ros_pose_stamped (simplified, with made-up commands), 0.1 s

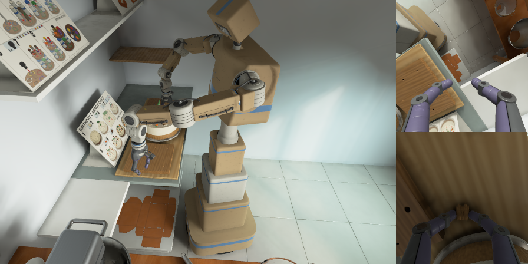R 336 -432 868, 0 0 -100, -77 64 0, 21, tips 0 -18 146, 0 20 147. L 500 257 1021, 1 0 -100, 66 75 0, 34, tips 0 26 146, 0 -26 147. Base. Camera 404 1095 1893, -15 -77 -62, -98 17 3
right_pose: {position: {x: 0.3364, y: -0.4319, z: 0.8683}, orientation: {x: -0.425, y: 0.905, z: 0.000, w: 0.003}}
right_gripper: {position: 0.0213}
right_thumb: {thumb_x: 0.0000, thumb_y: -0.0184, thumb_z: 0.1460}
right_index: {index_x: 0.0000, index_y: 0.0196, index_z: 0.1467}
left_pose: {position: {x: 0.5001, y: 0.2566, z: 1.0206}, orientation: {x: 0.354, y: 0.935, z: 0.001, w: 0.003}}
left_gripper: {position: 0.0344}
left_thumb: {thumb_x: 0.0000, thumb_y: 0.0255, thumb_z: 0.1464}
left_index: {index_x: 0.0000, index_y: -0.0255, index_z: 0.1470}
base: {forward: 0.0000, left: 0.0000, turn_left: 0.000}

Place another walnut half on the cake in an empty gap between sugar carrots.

right_pose: {position: {x: 0.3360, y: -0.4268, z: 0.9044}, orientation: {x: -0.421, y: 0.907, z: 0.001, w: 0.002}}
right_gripper: {position: 0.0063}
right_thumb: {thumb_x: 0.0000, thumb_y: -0.0136, thumb_z: 0.1446}
right_index: {index_x: 0.0000, index_y: 0.0136, index_z: 0.1447}
left_pose: {position: {x: 0.5001, y: 0.2566, z: 1.0207}, orientation: {x: 0.354, y: 0.935, z: 0.001, w: 0.004}}
left_thumb: {thumb_x: 0.0000, thumb_y: 0.0254, thumb_z: 0.1464}
left_index: {index_x: 0.0000, index_y: -0.0265, index_z: 0.1470}
